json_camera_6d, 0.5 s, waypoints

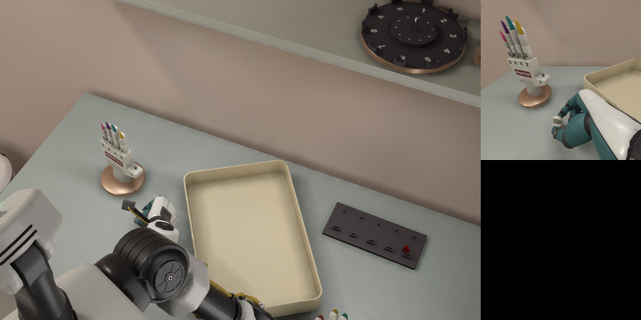R -249 139 1733, -58 22 79, 49 -68 54, 7, tips 15 30 124, 16 60 125, 7 44 67, -10 40 60, -21 39 54. Base. Camera 2290, -1 -63 -78
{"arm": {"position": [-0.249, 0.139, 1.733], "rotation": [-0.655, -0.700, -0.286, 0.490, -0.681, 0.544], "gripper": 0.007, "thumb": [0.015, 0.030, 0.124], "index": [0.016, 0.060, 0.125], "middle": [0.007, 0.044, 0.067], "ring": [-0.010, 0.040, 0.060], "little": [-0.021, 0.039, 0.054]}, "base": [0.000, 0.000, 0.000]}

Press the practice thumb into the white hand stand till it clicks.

{"arm": {"position": [-0.250, 0.122, 1.717], "rotation": [-0.655, -0.700, -0.285, 0.490, -0.681, 0.545], "gripper": 0.000, "thumb": [0.016, 0.041, 0.121], "index": [0.018, 0.048, 0.122], "middle": [0.007, 0.045, 0.063], "ring": [-0.011, 0.042, 0.057], "little": [-0.021, 0.040, 0.052]}, "base": [0.000, 0.000, 0.000]}
